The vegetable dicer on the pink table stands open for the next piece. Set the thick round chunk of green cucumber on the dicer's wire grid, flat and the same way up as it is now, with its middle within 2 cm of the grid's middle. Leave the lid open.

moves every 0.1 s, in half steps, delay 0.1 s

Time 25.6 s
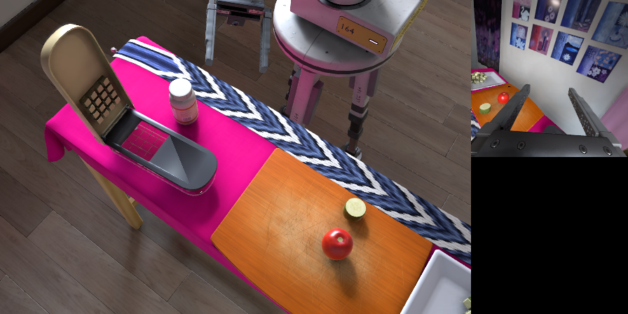C563 R496641366496512401402479501080e537559448

hold
R503506489502500499500
R511516472506502498500
R524532450511504495500
R534548433517506493500
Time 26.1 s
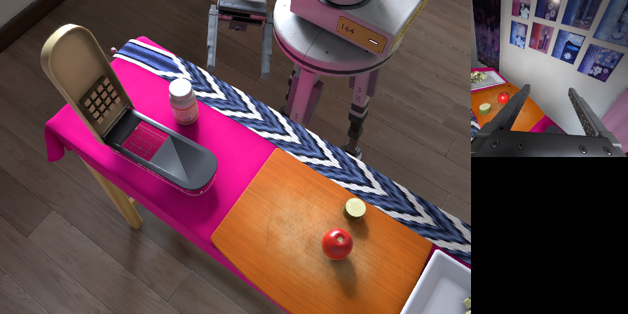C563 R497643363495514401402480502080e537560447

R544562424520506490500
R551570428524508489500
R560574438526508489500
R569576450528510490500
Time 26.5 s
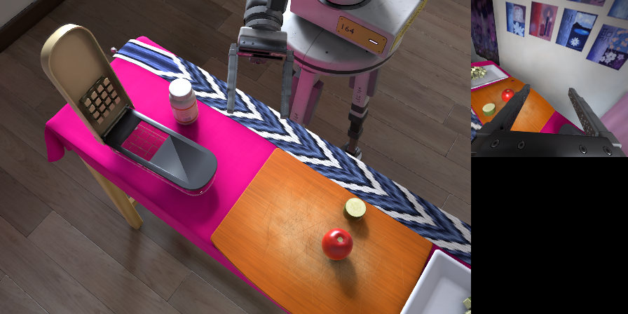C563 R505653350493526404401485503080e536561441

R578576460530510490500
R585576471530508488500
R573560480524506489500
R553542490517506493500e524504473
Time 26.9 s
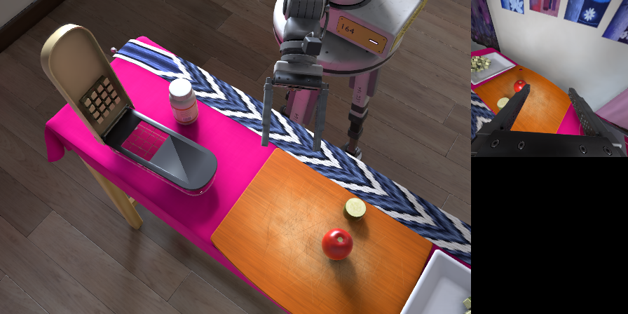C563 R521670341490547412401492507080e539562433

R536526496511504495500e541500475
R529522499509502495500e556502470
R528522497510502497500e566502470
R528520497508502498500e567506472
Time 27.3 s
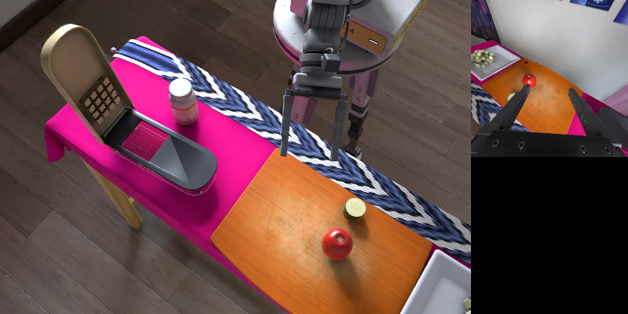C563 R528675340490553416401495509080e546563427

R532522496508502498500e569508473
R537526498509504495500e579512471
R545528498511504495500e590516472
R549532499512504497500e592520473
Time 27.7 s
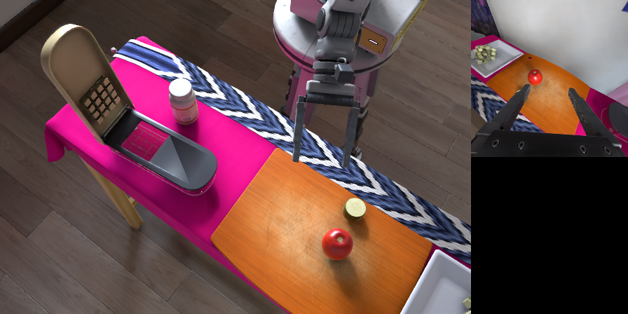C563 R535680340489559420401497511080e559564421

R551536499512504497500e593526477
R566548499513504494500e613540474
R579560500513504494500e630554474
R576564496512504497500e626564475
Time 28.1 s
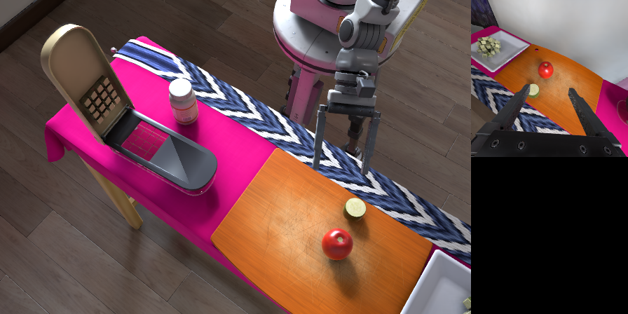C563 R546688340490566426401499513080e578569416

R557560495508502498500e603564476
R533548493e572556476
R516534491e544542480
R507518494e522524488
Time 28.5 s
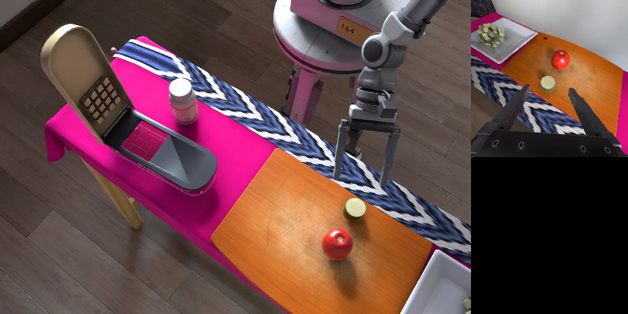C563 R556699339489569429401500514080e599581411

R501508498
hold
hold
R499502498
R499512488e513520486
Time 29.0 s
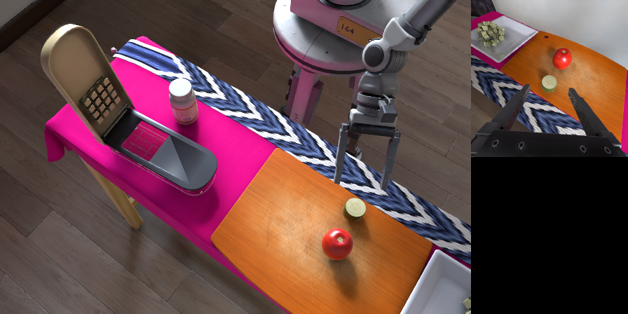C563 R557700338489569429401500514080e602585410

R496526476e526542474
R495538466e534560464
R493542465e536566463
R495538466e533564468
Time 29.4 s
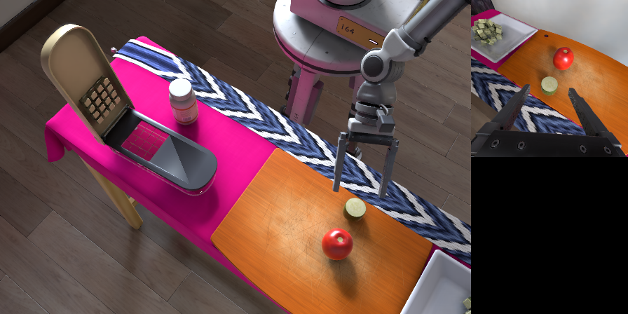C563 R556705334490569429401500514080e606591406

R497532472500500500484e531558477
R496524478e521542484
R498516486
R498508492
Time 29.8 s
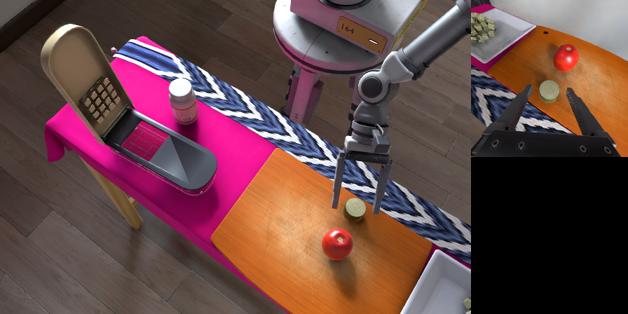C563 R555711328490570429401500514064e611602400

hold
hold
R500500500500500500460
R500500500500500500460
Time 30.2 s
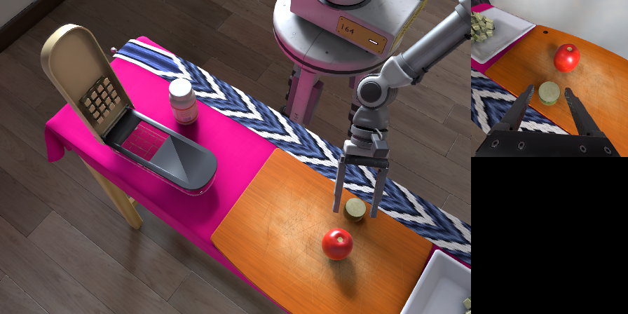C563 R555712327490569429401500514064e611604400

R500500500500500500460
R500500500500500500460
R500500500500500500490
R500500500500500500490
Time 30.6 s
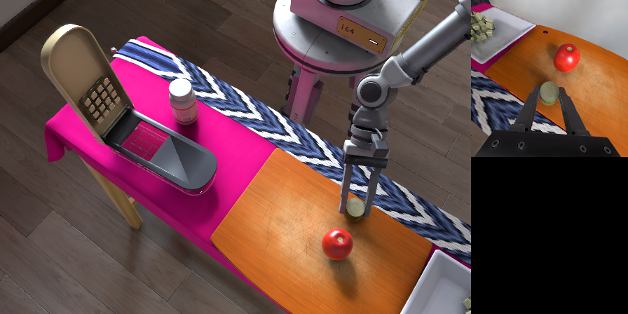C563 R555712327490569429401500514037e611604400

R500500500500500500490
R500500500500500500490
hold
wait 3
R496478501
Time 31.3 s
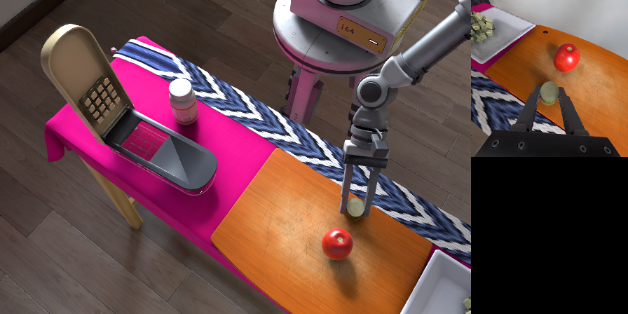C563 R555712327489569429401500514035e611604400

R487454506
R458432513500504500500
R428430524500510500500
R403442530500518500500
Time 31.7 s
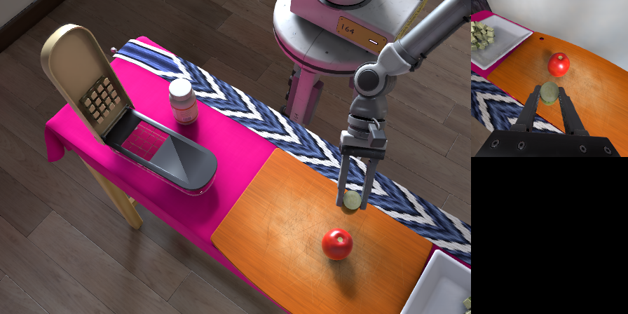C563 R550703329488569429401500516035e607596402

R390460536500522500500e449466495
R382474538500528500500e455482485
R378482541500532500500e455490479
R378486541500536500500e456494476
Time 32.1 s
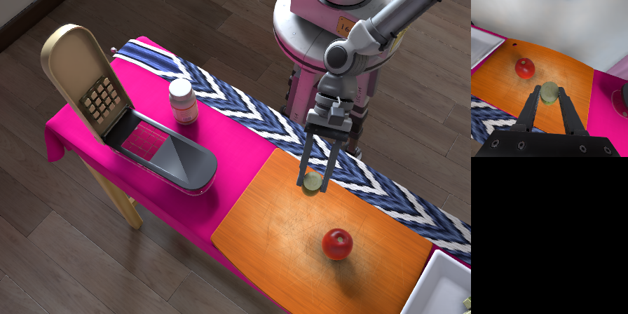C563 R529695336478569432405500531035e597588402

R377490541500538500500e456500476
R379492543500540500500
R379494543501540502500
R379492543501542502500
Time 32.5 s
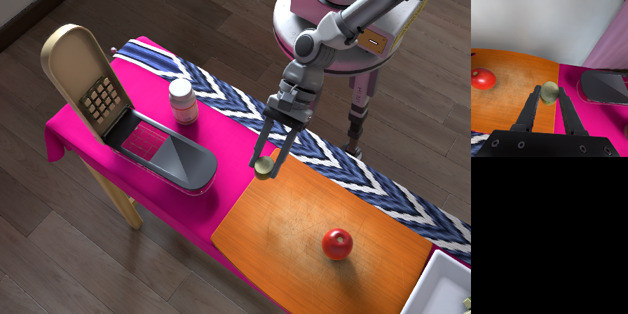C563 R508694343463570438414500552035e588587397

R378494545500542500500
R378494547500542500500
R379496545500542500500
R381496544501538502500
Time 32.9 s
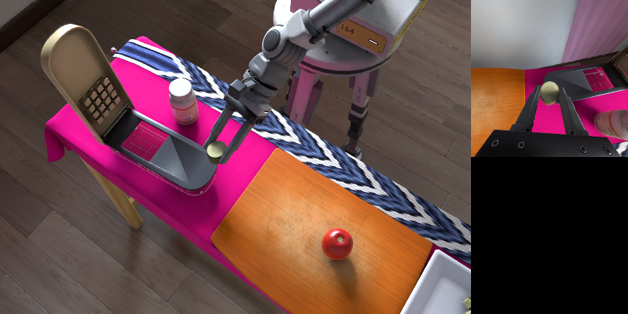C563 R481692353446570453434500575035e577588393

R382496546500536500500
R384500546500532500500
R385504543500528500500
R396516538501520502500
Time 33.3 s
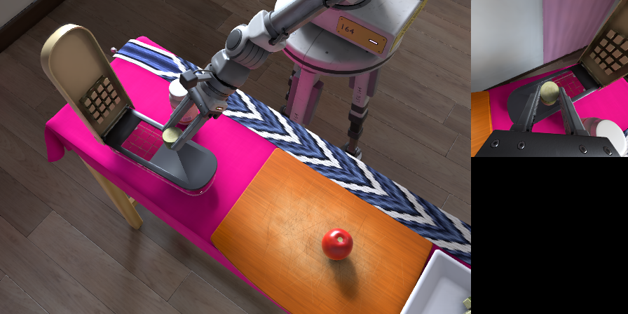C563 R458692361436570467454500589035e563589389

R418526532
R447532520
R472532512500500500500
R492520502
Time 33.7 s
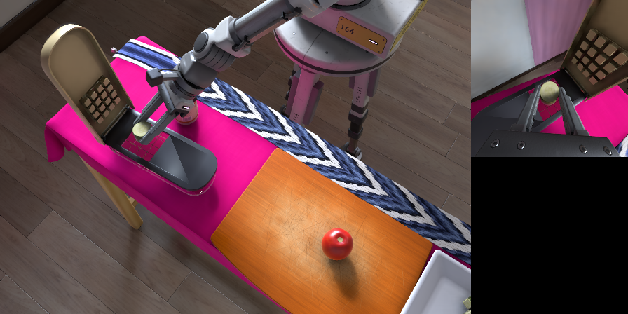C563 R443697367434569471460500592035e549595385

hold
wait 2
R500500500
R500504500
R500510500
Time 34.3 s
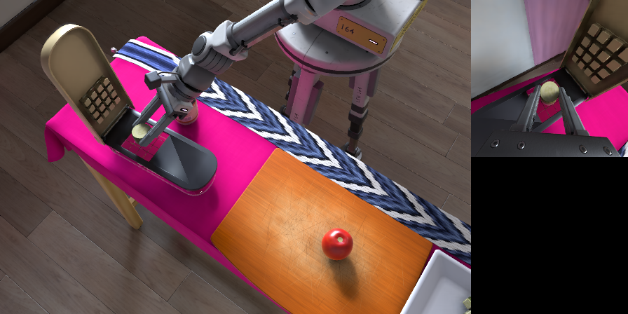C563 R443699367434569471460500592035e548598383

R502512499
R502512499
R500510500
R500510500
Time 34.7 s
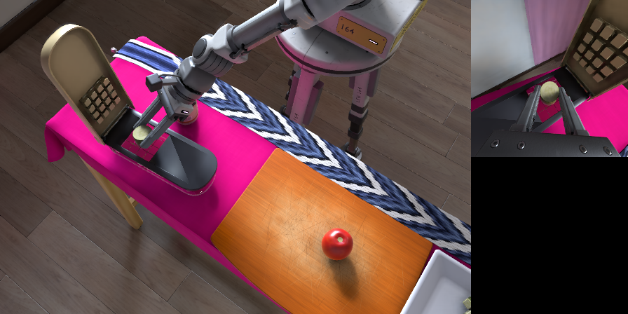C563 R443701367434569471460500591035e548599382

R500506500
hold
R500502500
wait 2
R500502500500500500523
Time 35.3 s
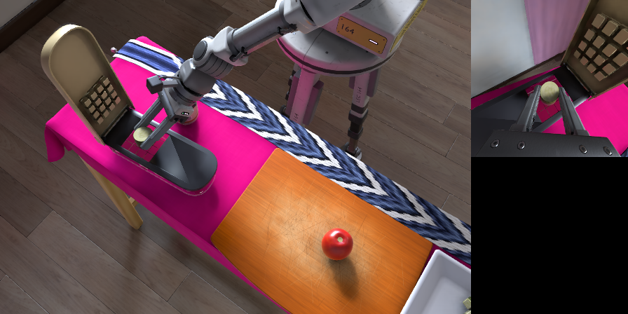C563 R443702367434569471460500592035e548601381

hold
hold
hold
hold
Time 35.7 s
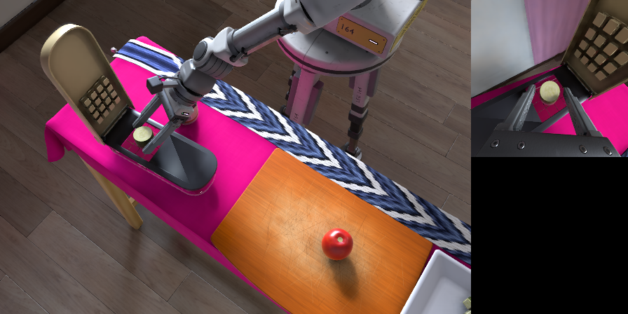C563 R443703367434569471460500592058e548601381

hold
R505492503
R512476505
R523452510500500500522
R535430515
R544420519
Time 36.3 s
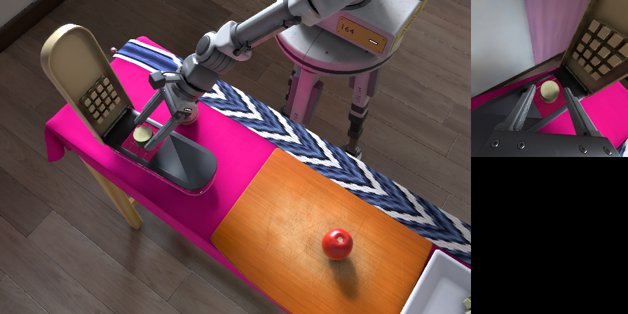C563 R445698368434569471460500591058e550597384

R547422521
R540436518
R531454515
R519472507
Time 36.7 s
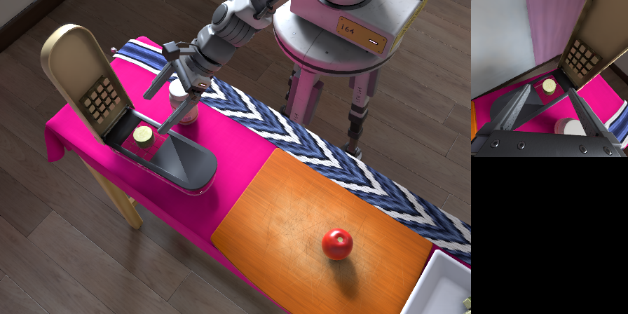C563 R454684372434569471460500592080e558582396

R509488504
hold
hold
hold
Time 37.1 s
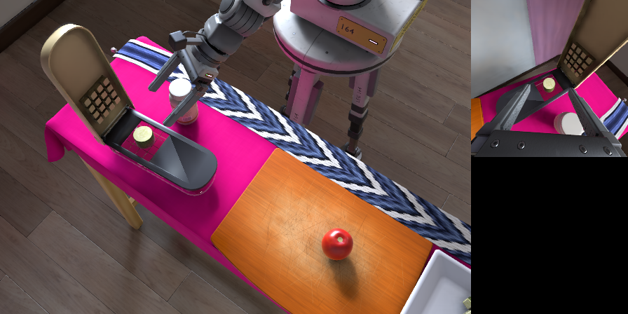C563 R456680373434569471460500591080e561578400

hold
hold
hold
hold
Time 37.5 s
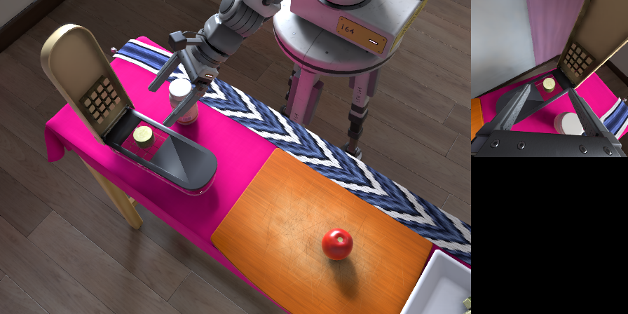C563 R456680373434569471460500592080e561578400

hold
hold
hold
hold
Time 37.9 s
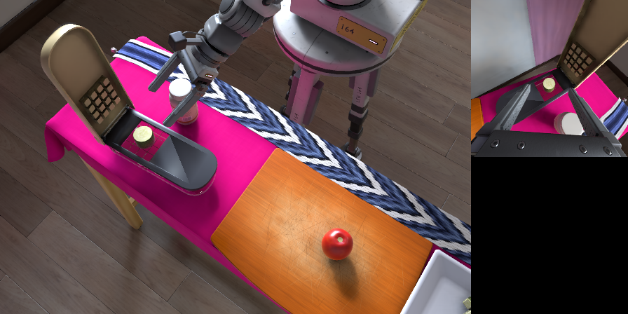C563 R456680373434569471460500592080e560578400

done
